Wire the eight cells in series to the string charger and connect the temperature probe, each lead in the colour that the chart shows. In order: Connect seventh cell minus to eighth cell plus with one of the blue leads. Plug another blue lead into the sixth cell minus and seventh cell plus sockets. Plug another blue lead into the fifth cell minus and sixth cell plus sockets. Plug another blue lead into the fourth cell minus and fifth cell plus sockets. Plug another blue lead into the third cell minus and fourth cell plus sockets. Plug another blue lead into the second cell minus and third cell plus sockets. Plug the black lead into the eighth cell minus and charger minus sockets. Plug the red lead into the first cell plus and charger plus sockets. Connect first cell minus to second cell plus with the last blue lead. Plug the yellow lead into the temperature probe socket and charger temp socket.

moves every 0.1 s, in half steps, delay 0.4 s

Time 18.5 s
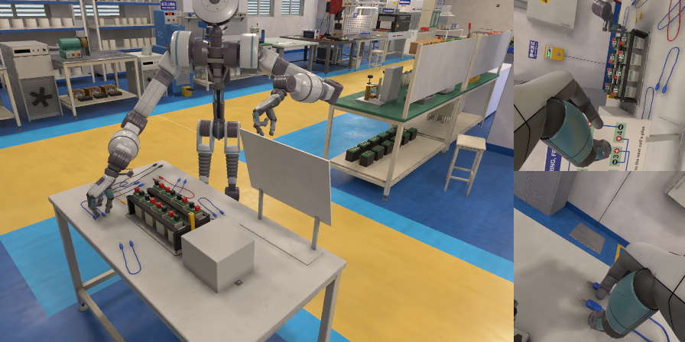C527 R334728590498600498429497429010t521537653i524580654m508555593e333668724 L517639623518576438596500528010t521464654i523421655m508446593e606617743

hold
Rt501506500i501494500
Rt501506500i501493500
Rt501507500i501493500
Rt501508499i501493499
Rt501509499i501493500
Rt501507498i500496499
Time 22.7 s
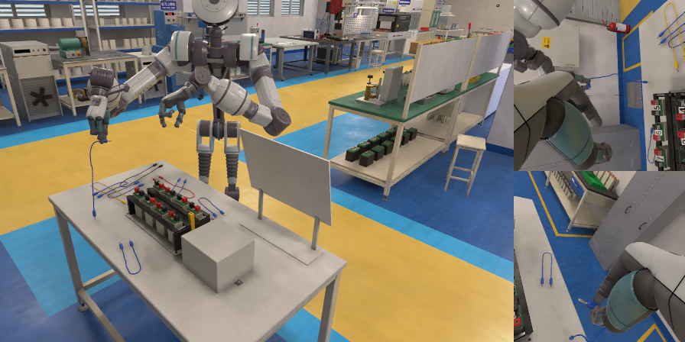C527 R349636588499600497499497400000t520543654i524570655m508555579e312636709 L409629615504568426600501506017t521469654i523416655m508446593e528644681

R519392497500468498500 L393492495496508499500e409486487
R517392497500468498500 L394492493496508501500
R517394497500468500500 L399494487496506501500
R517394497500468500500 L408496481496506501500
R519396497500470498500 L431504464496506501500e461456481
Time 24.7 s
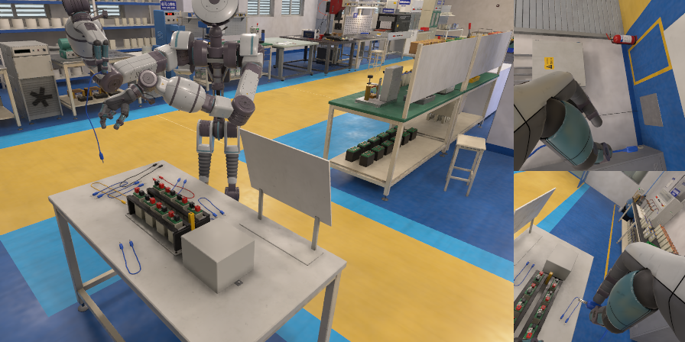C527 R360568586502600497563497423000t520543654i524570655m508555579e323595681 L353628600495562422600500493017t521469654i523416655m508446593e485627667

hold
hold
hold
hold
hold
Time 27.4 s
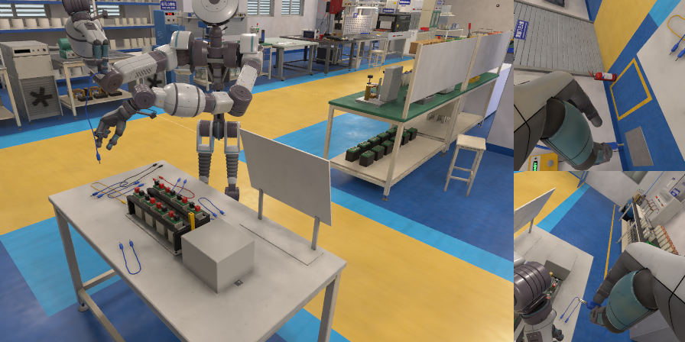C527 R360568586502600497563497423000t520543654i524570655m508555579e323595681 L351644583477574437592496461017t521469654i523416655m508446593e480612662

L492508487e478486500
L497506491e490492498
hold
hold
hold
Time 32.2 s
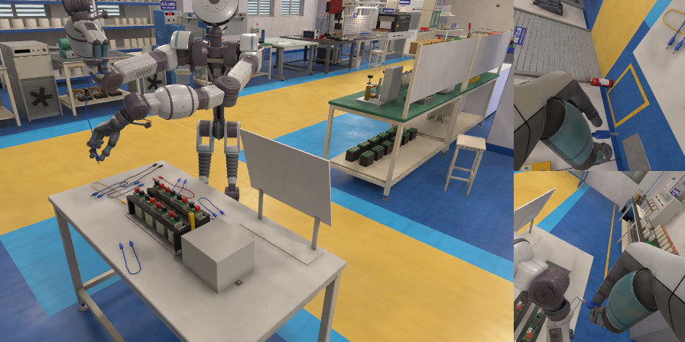C527 R360568586502600497563497423000t521543654i524570655m508555579e323595681 L348651573474577442589497455017t521469654i523416655m508446593e469603662

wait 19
Rt501514496
hold
hold
hold
hold
hold
hold
hold
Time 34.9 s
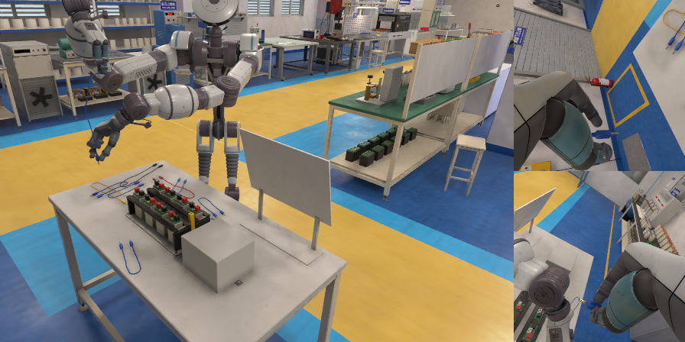C527 R360568586502600497563497423000t520543654i524570655m508555579e323595681 L348651573474577442589497455017t521469654i523416655m508446593e469603662

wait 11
Rt504514496
hold
hold
Lt500495500i500502500
Lt500492500i500505500
hold
Lt500494500i501505500
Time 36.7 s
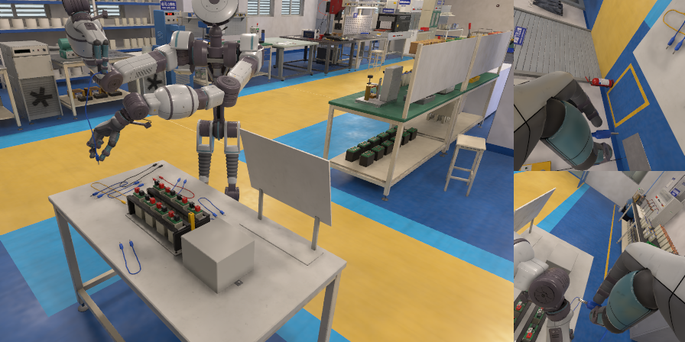C527 R360568586502600497563497423000t520543654i524570655m508555579e323595681 L348651573474577442589497455017t521469654i523416655m508446593e469603662

Lt500495500i501505500
Lt500495500i501505500
Lt500495499i500505500
Lt500495499i500505500
Lt500499500i500501500
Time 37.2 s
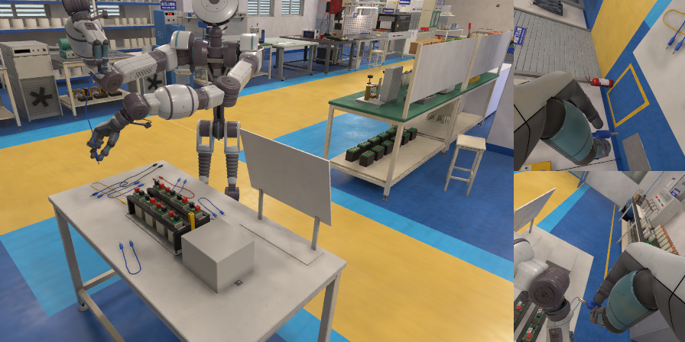C527 R360568586502600497563497423000t521543654i524570655m508555579e323595681 L348651573474577442589497455007t521461654i523421655m508446593e469603662

Lt500495498i501506498m500500499
Lt501489497i502511497m500500496
Lt501486496i502514496
Lm500500496
Lm500500496
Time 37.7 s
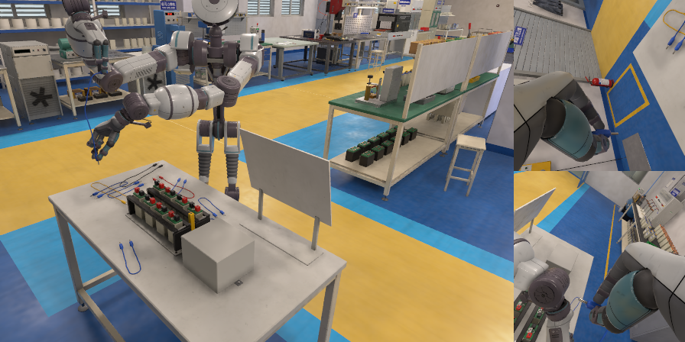C527 R360568586502600497563497423000t521543654i524570655m508555579e323595681 L348651573474577442589497455000t521456653i524426655m508446593e469603662

Lm500500496
Lm500500496
hold
Lm500500496
R498502500 L502498500500502500500
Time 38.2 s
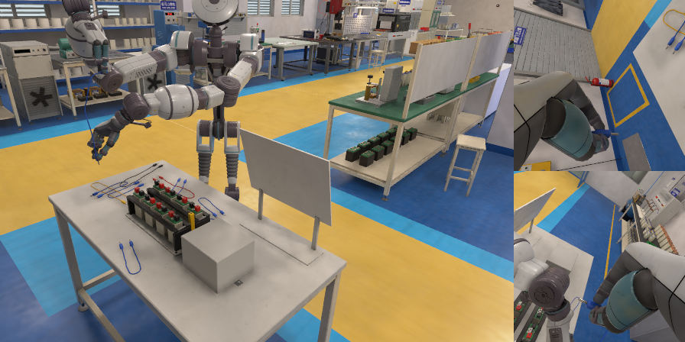C527 R360568586502600497563497423000t521543654i524570655m508555579e323595681 L348651573474577442589497455000t521454653i524427655m508446588e469603662

R488508500498496502500 L510488504m500500496e515488494
R473516502493492505500 L523476506500504500500e537474486
R449530504487486508500 L541456511502510502500m500499498e564454478
R432546505482478509500 L556442517503512505500e581452477
R424554506480474511500 L560432518503512505500e582462483
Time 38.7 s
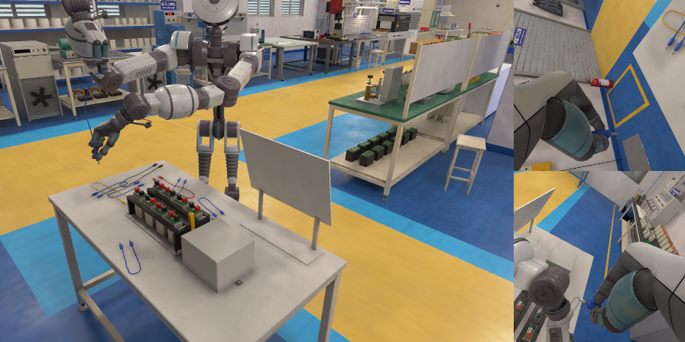C527 R360568586502600497563497423000t521543654i524570655m508555579e323595681 L348651573473577442589497455000t521454653i524427655m508446582e469603662

R430550507480474511500 L552428519504510503500
R444552507480472511500 L538430518504506503500
R457552505482470511500 L525432518
R463550504482470511500 L517434517502500502500
R465548504482472509500 L515434517504500503500e531466497
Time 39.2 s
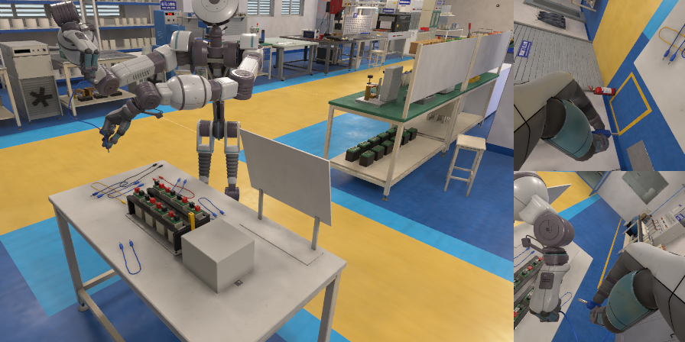C527 R344578586496598483576492436000t521543654i524570655m508555579e315602688 L359637576467576444585499448000t521454653i524427655m509445579e485594658

R468550507482472509500 L513436518503498505500e527464496
R470552507480470509500 L509432518503496505500e525462498
R479552507478470511500 L499430518502492502500e516458499
R487558506480472511500 L490428521502490502500e508454499
R491560507480474511500 L482426521504488503500e504448501
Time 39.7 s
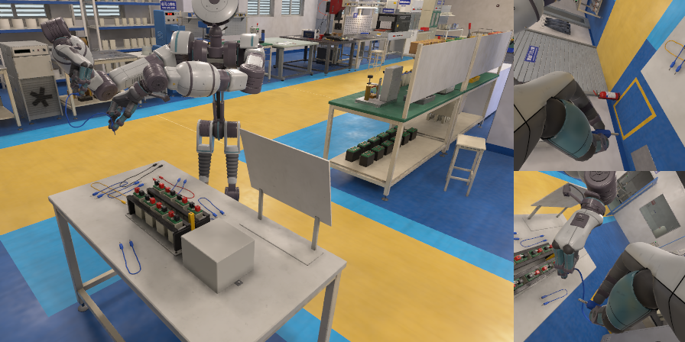C527 R333591587494593464591491459000t521543654i524570655m508555579e308611698 L365620581465577446585502447000t521454653i524427655m509445579e496586656

R495558507478474511500 L479420519503486505500e497440504
R499562508478474511500 L476424520503484505500
R505560507478476509500 L472424522501482504500
R517556505485486508500 L458426519501478504500
R534554504489496504500 L444434519502476502500e458422511
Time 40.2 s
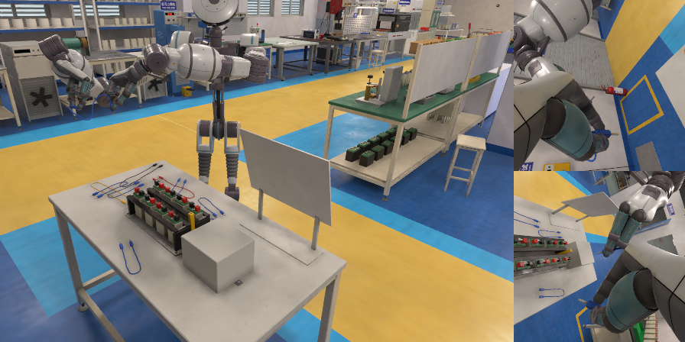C527 R329603588496585447598494483000t521543654i524570655m508555579e305621707 L364603585467577445588505454000t521454653i524427655m509445579e501574656

R546546504493504503500 L432440517502472502500
R550540504498510500500 L431448515500472502500
R542526503500510500500 L443462511500478502500
R528516503500506500500t502510498i502490497 L466474507500486502500
R514508500t500503499i500497499 L488490500
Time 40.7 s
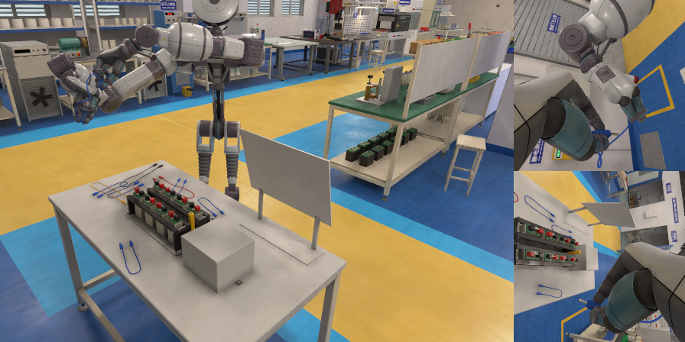C527 R334620589499574433600500499000t521543654i524570655m508555579e304632716 L354582591476577441596509473000t521454653i524427655m509445579e495557658

Rt500499500i500501500
L500500498
Rt500499500i500501500
hold
Rt500497500i499503500
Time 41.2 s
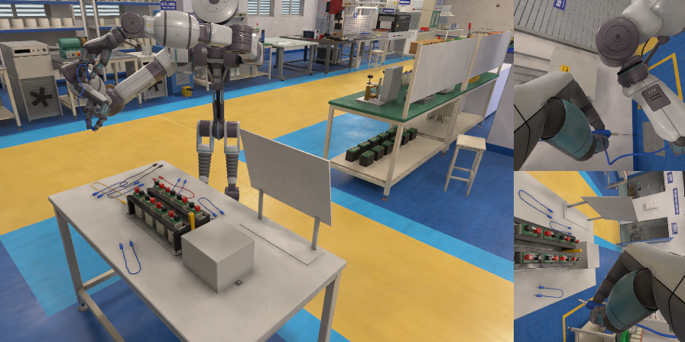C527 R341625589495574433600500493001t520542654i524571655m508555579e306638719 L344575593484577438599510487000t521454653i524427655m509445579e483546662

Rt501495499i499507499m500498504
Rt501497500i499506500m500500505
Rt501499500m500497507
Rm500500508
hold
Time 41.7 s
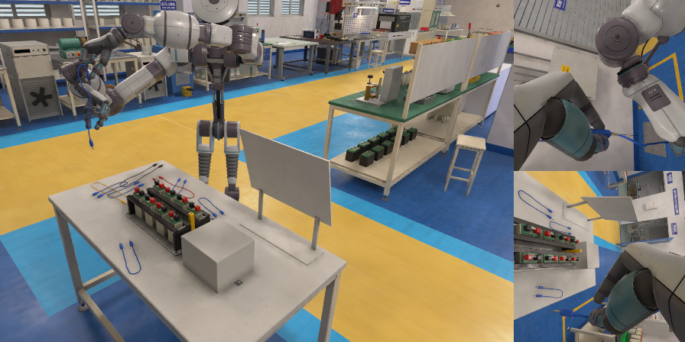C527 R341625589495574433600500493003t520540654i524572655m508555579e306638719 L343575593483577438599511487000t521454653i524427655m509445579e483546662

R500500502m500502505
R501496506496500499500t500496500i500504500m500500503
R502494512490500500500t500494500i499506500m500500503
R502488525484500501500
R502484537479500503500
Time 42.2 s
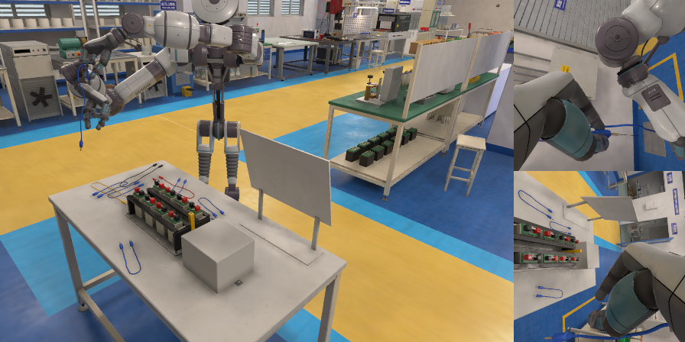C527 R342625589495574433600500493008t521537654i523578655m509554590e306638719 L344575592483577438599511486000t521454653i524427655m509445579e483546661

R502480547482500501500
R504482551486500500500
R503486543
R503492529
R502496512
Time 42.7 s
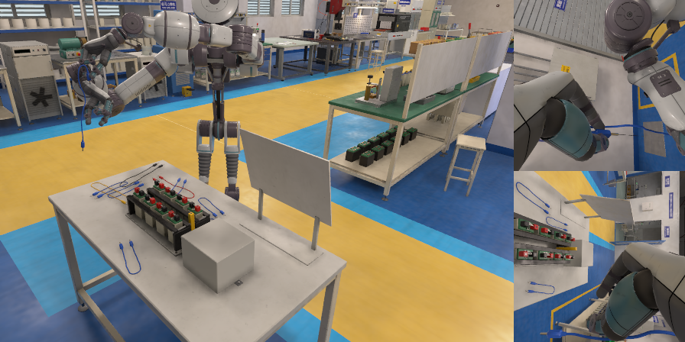C527 R342622595494565425600500493017t521531654i523584655m509554593e304641726 L344575592483577438598511486000t521454653i524427655m509445579e483546661

hold
hold
hold
hold
hold
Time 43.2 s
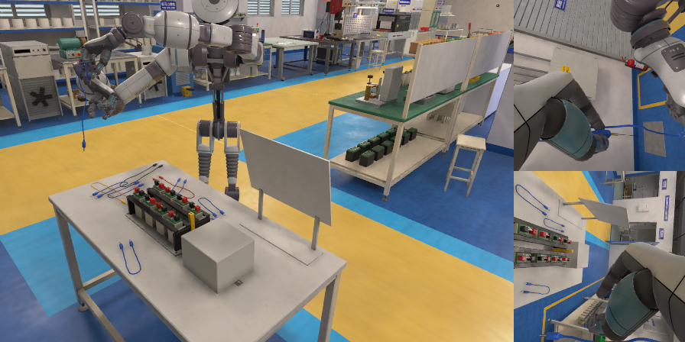C527 R342619603495562422600500493017t521531654i523584655m509554593e300643735 L344575592483577438598511486000t521454653i524427655m509445579e483546662

hold
L500500500
hold
hold
R500500500
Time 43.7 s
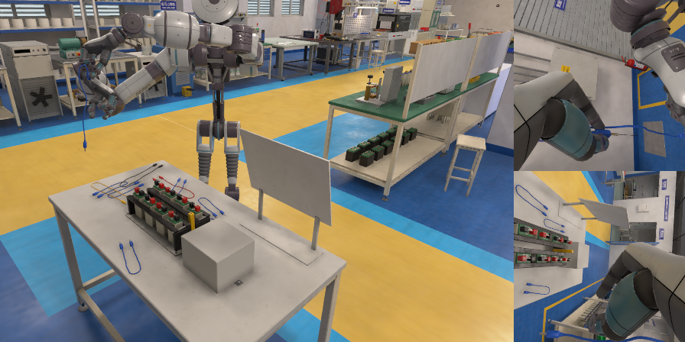C527 R342619603495562422600500493017t521531654i523584655m509554593e300643735 L344575593483577438599511486000t521454653i524427655m509445579e483546661

hold
hold
hold
hold
hold
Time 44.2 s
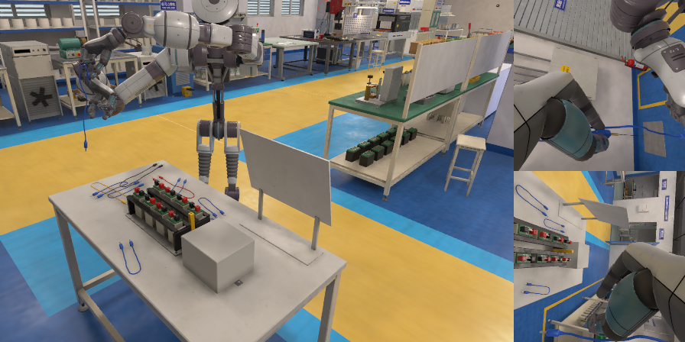C527 R342619603495562422600500493017t521531654i523584655m509554593e300643735 L344575592483577438599511486000t521454653i524427655m509445579e483546661

hold
hold
hold
hold
hold
hold
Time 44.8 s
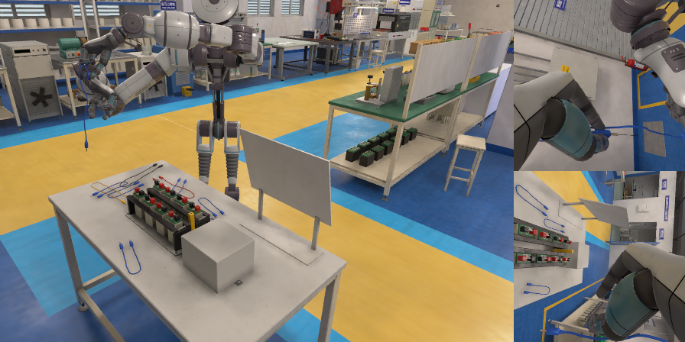C527 R342619603495562422600500493017t521531654i523584655m509554593e300643735 L344575592483577438599511486000t521454653i524427655m509445579e483546661

hold
hold
hold
hold
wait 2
R499508496502504502500
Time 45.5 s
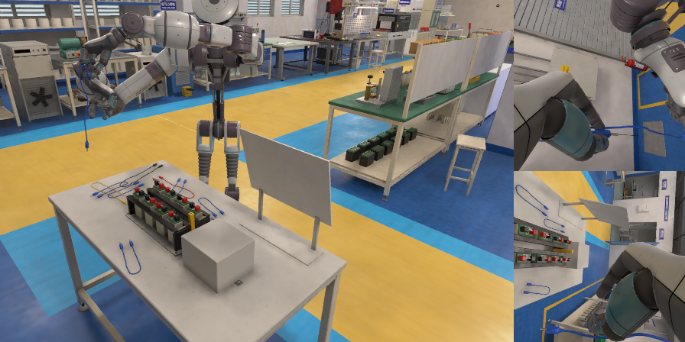C527 R342619603495562422600500493017t521531654i523584655m509554593e300643735 L344575592483577438599511487000t521454653i524427655m509445579e483546661

R498518489504512503500
R497534479508522503500
R496546473512528504500
R495552469513532506500
R495552467511532506500
R495550467511532506500
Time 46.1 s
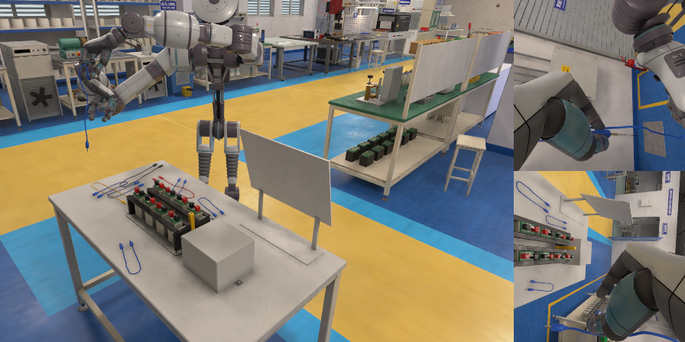C527 R342621602491563423599501489017t521531654i523584655m509554593e300643735 L343575593483577438599511487000t521454653i524427655m509445579e483546662

R493548468511528506500
R489536468508520503500
R487528469504512503500
R483520471
R482514473
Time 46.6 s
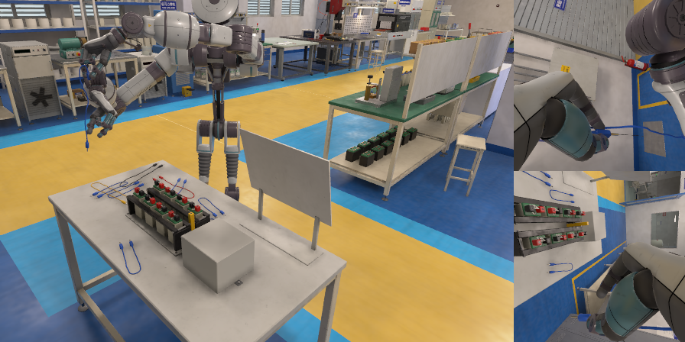C527 R339635594467571437592509461017t521531654i523584655m509554593e304645730 L344575592483577438599511487000t521454653i524427655m509445579e483546661

R486510477
R492508485
R497504493
hold
hold
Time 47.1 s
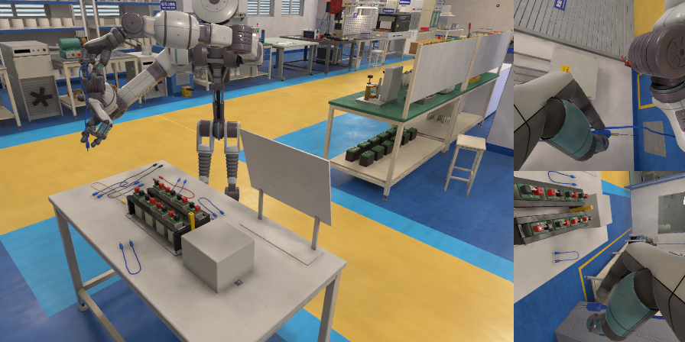C527 R335641586461572442589511455017t521531654i523584655m509554593e307645724 L344575592483577438599511487000t521454653i524427655m509445579e483546662

hold
R500500500
hold
hold
hold
hold
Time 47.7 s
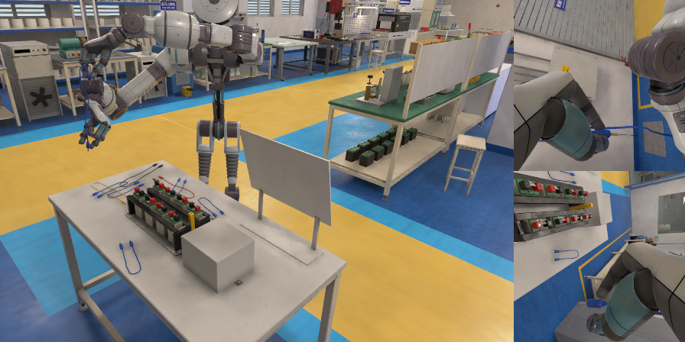C527 R335642585461571442589511455017t521531654i523584655m509554593e308645723 L344575593483577438599511486000t521454653i524427655m509445579e483546662

hold
hold
hold
hold
hold
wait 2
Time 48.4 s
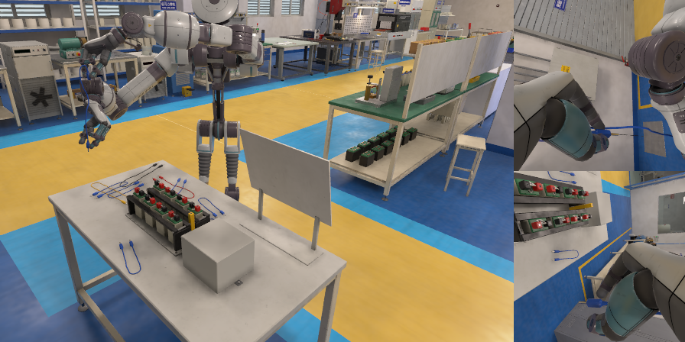C527 R335642585461571442589511455017t521531654i523584655m509554593e308645723 L344575592483577438599511487000t521454653i524427655m509445579e483546662

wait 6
Lt503487496
hold
hold
hold
hold
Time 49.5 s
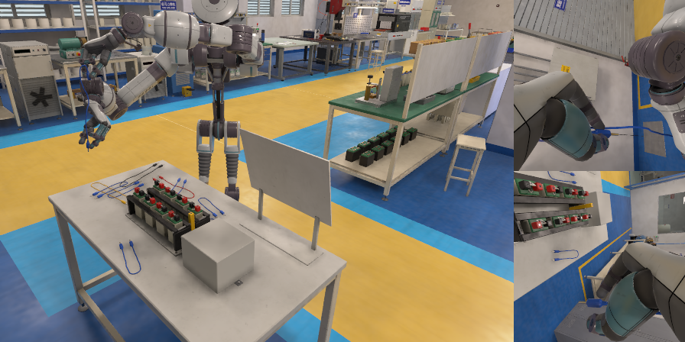C527 R335642585461571442589511455017t521531654i523584655m509554593e308645723 L344575592483577438599511486000t521454653i524427655m509445579e483546661

hold
hold
hold
hold
hold
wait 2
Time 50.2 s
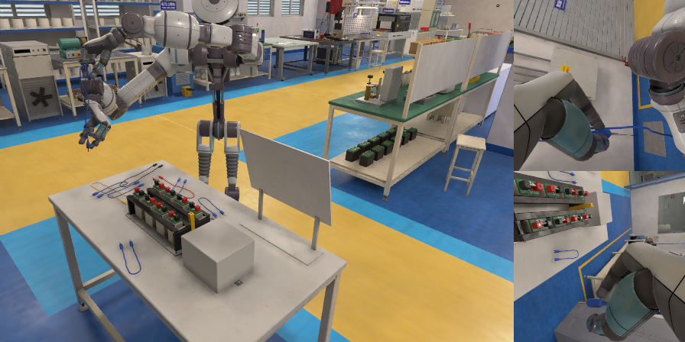C527 R335642585461571442589511455017t521531654i523584655m509554593e308645723 L344575592483577438599511486000t521454653i524427655m509445579e483546661

hold
hold
hold
hold
hold
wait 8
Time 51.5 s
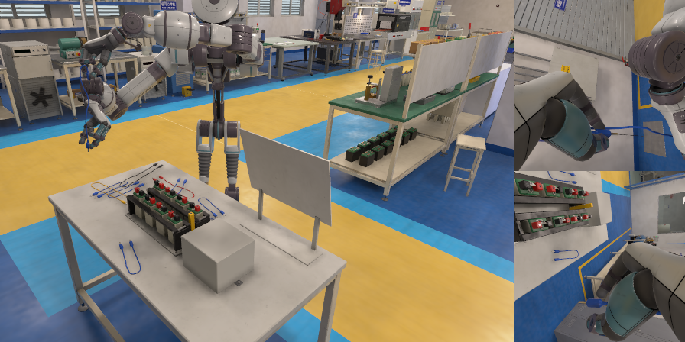C527 R335642585461571442589511455017t521531654i523584655m509554593e308645723 L344575592483577438599511487000t521454653i524427655m509445579e483546661

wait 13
Lt501487496
hold
hold
hold
hold
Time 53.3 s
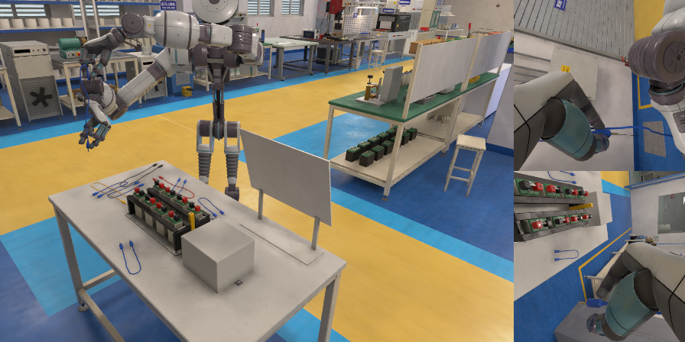C527 R335642585461571442589511455017t521531654i523584655m509554593e308645723 L344575592483577438599511486000t521454653i524427655m509445579e483546661

hold
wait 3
R502502500t500503500i500497500
R506502501t500505500i500496500
Rt500508500i501493500
Ri501492500
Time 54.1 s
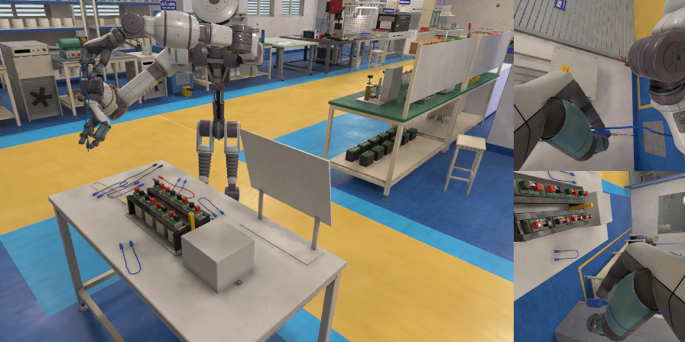C527 R335642585461571442589511455017t521531654i523584655m509554593e308645723 L344575592483577438599511487000t521454653i524427655m509445579e483546661

Rt500506500i501493500
Rt500506500i501493500
Rt500506500i501493500
Rt500506499i501493499
Rt501504498m500500499
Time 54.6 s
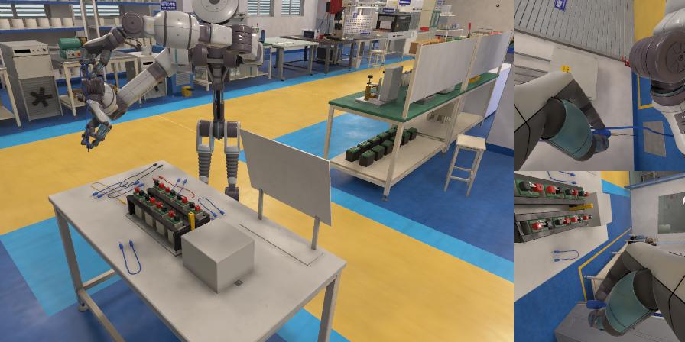C527 R336642585461571442589511455005t521539654i524576656m509554593e308645723 L344575592483577438599511487000t521454653i524427655m509445579e483546661

Rt501509497i501491497m500500497
R500502500t502514495i502487495m500499496
Ri502487495m500500496
Rt502515496i502486495m500500496
Rm500500496
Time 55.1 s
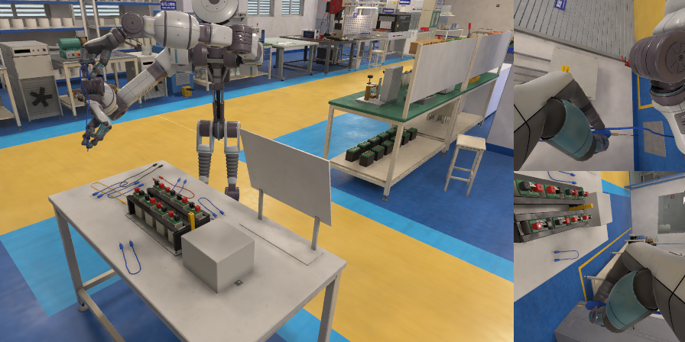C527 R335642585461571442589511455000t521543654i524571656m509554593e308645723 L344575592483577438599511487000t521454653i524427655m509445579e483546661

Rm500500496
hold
Rm500500496
hold
Rm500500496
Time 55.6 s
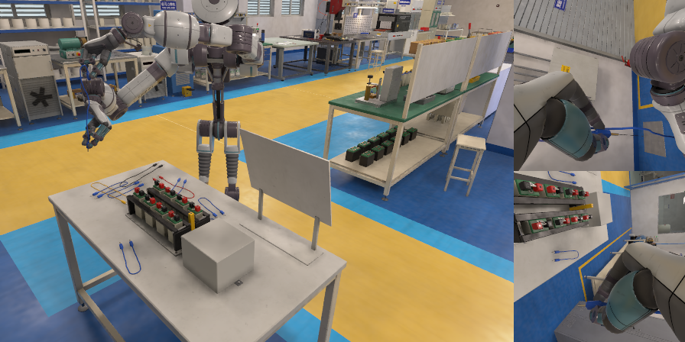C527 R335643585461571442589511455000t521544653i524570655m509554586e308645723 L344575592483577438599511487000t521454653i524427655m509445579e483546661

hold
Rm500501498
hold
R504500499500498498500 L506504499500498500500
R515504494 L515512496500494500500
R534512489500494498500 L532526489500488500500e528488501
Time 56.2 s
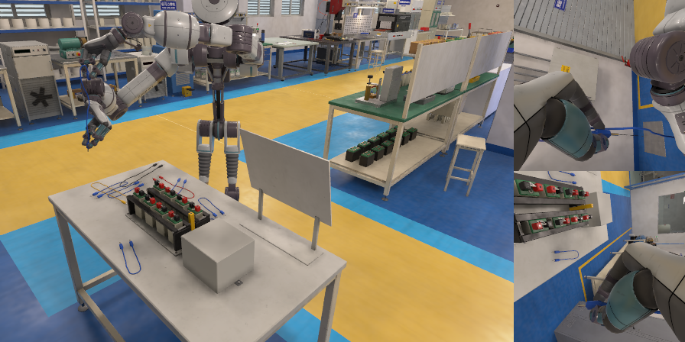C527 R335643585461571442589511455000t521544653i524571655m509554580e308645723 L344575592483577438599511487000t521454653i524427655m509445579e483546661

R556520481499490496500 L554542481500482500500
R571522475499488496500e536522476 L573554474500476500500
R580526473501488494500e543522471 L580562473500474500500
R582526473501486494500e543518471 L582562471500474500500
R580526473499486494500 L580562473500474500500
R579528475499486494500 L577566474500474500500
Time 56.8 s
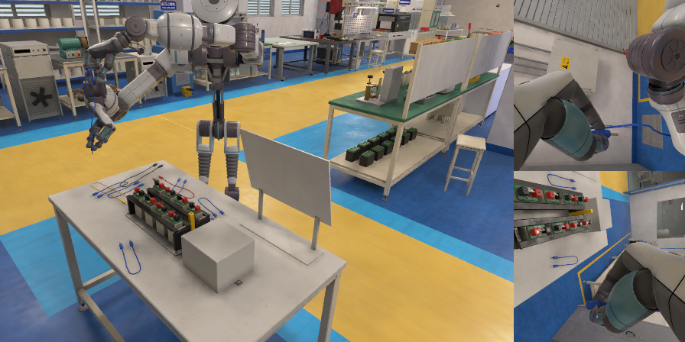C527 R342645583465572440591509459000t521544653i524571655m509555579e311647721 L350580590488577437599511495000t521454653i524427655m509445579e488544661

R579530475499486494500 L577566474500472500500
R580526473499486494500 L580562471500472500500
R582526473501486494500 L582562471500472498500
R582526471499486494500 L582566471500474498500e537528496
R582528473499486494500 L580562471498474500500e535526498
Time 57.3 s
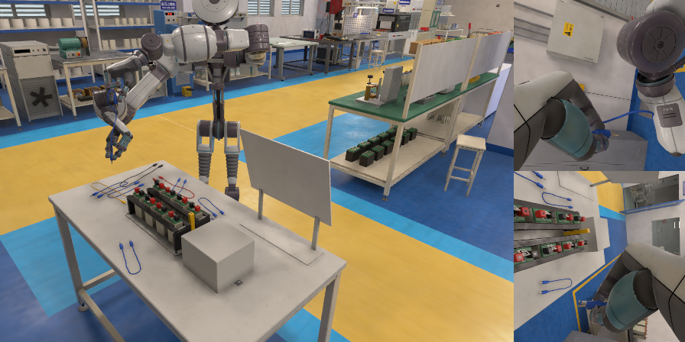C527 R364652576477574437595505470000t521544653i524571655m509555579e322652713 L372596583503577436598511518000t521454653i524427655m509445579e502546661

R579528475499486494500 L578562470498472500500
R580524473499486494500 L578562472500472500500
R580526471499486494500 L580562473500472500500
R582530473501486494500 L580564471500472498500e527534498
R582528473501486494500 L580564471498474498500e522530500
